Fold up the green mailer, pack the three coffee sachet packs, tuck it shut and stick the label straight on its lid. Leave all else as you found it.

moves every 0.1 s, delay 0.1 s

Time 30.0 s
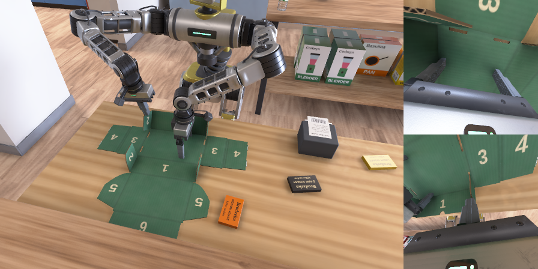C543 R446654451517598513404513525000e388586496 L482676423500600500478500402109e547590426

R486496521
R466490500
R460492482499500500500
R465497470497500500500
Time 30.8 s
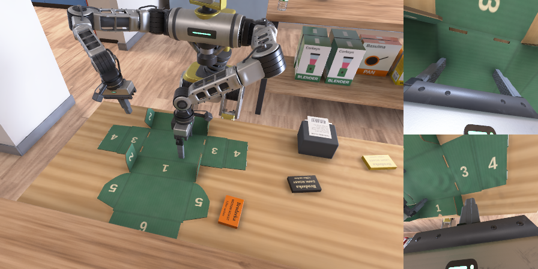C543 R427653436517598505404515524000e386587497 L482676423500600500478500402109e547590426

R491507449494500501500e517507473
R491507449493500501500e519507472
R491508449493500501500
R492508449493500501500
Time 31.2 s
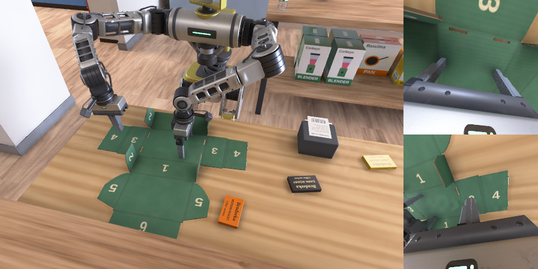C543 R423655417516599498404516522000e395591485 L482676423500600500478500402109e547590426

R495509449494500500500
R500510451495500500500
R513514458
R524517467
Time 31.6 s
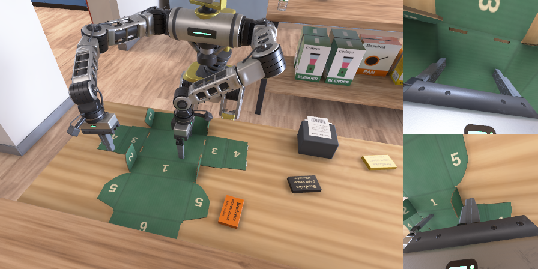C543 R423660395516598490404517521000e410597471 L482676423500600500478500402109e547590426

R526518484
R521516500
R512509510
R507501513499500500500
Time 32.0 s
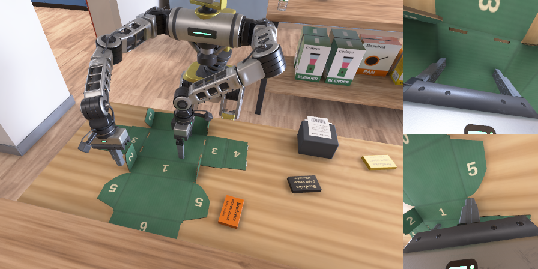C543 R431665392515598490404517521000e414600469 L482676423500600500478500402109e547590426

R505495515499500500500
R505492516499500501500
R506489519499500501500
R507488523499499500500e480483517
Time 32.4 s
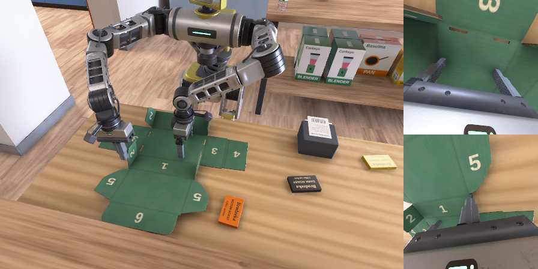C543 R433660398513598484404516521000e405595475 L482676424500600500476500403109e547590426

R508490527498499500500
R508493530497499501500
R508498532496499501500
R507502532495500501500
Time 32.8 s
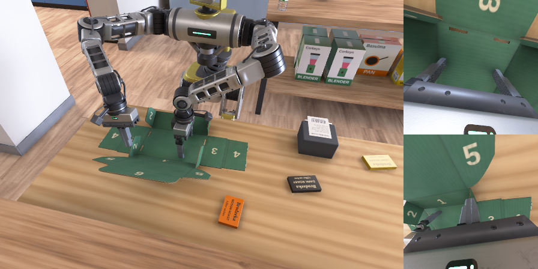C543 R436656408512597478403516519000e396588484 L482676424500600500476500403109e547590426

R506507528495500501500
R505509523497500501500
R503508515499500500500
R501506508500500500500
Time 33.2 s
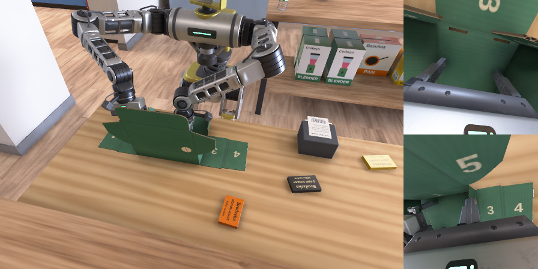C543 R439657420511595471403517518000e390587491 L482676424500600500476500403109e547590426

hold
hold
hold
L505501501
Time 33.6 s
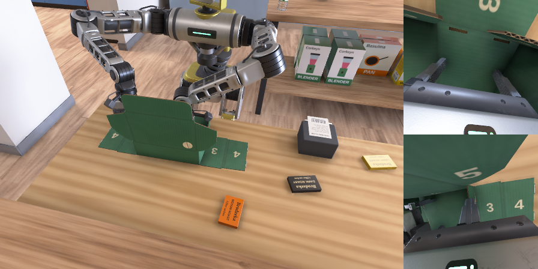C543 R439657420511595470403517518000e390587492 L482676424500600500476500403109e547590426

L509489502500499500481
L515474501
L518462501499500500462e524474504
L517459504500500500500e522472506
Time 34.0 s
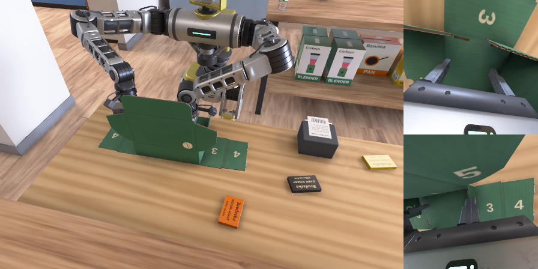C543 R439657420511595471403517518000e390587492 L489664424500600499477499403071e554583426

L513459508500500500493
L515465514
L519473521
L524484528
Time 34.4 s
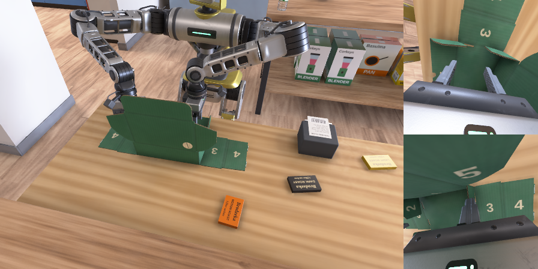C543 R439657420511595471403517518000e390587492 L495651430500600499477499403063e564573430

L526495529
L519509519
L510519506
L504519498
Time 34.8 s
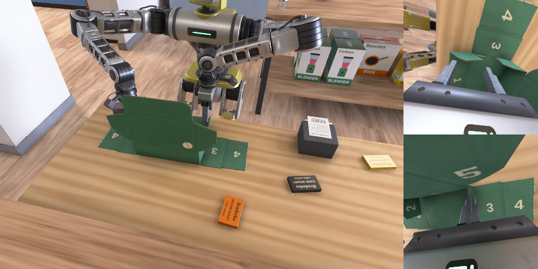C543 R439657420511595471403517518000e390587492 L504654438500600499477499403063e571574431

L500514494
L497505488e497501499
L496499483
L495499479
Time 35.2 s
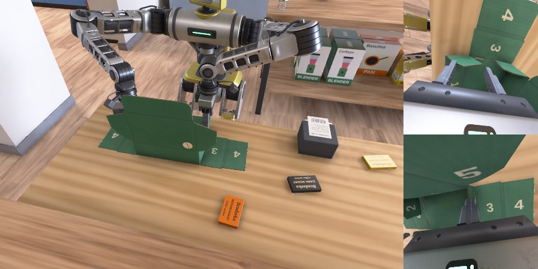C543 R439657420511595471403517518000e390587492 L503655433500600500477500403064e570575430

L495501478
L495504478
L495506477
L495510478
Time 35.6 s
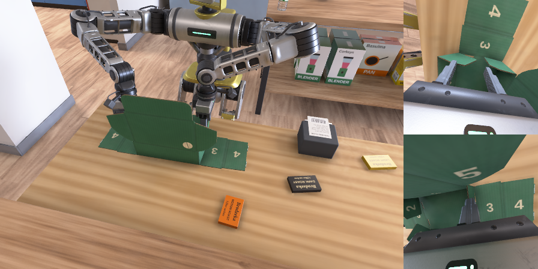C543 R439657420511595471403517518000e390587492 L500656424500600500477500403064e569577429

R500501502 L495512480499500500493
R494493516503500501500 L497512488
R486485529506500502500 L499510495
R473490530507500503500e487491525 L501508500
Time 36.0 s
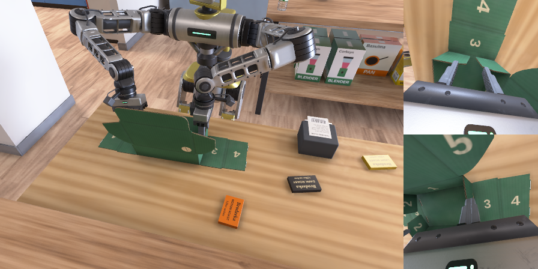C543 R435653429509597475403514519000e387585496 L499657420500600500477500403056e567579428

R462503525507500503500
R456512520508501503500
R454514516508501503500 L501509501
R453515511507500503500
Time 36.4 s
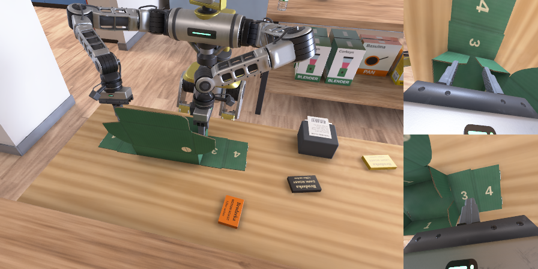C543 R418657437505599485403508521000e382587507 L499657419500600499477499403056e567579428

R452516507507500503500
R455519504508501503500e498505503
R462523503507501503500e501505495
R478526501506500502500
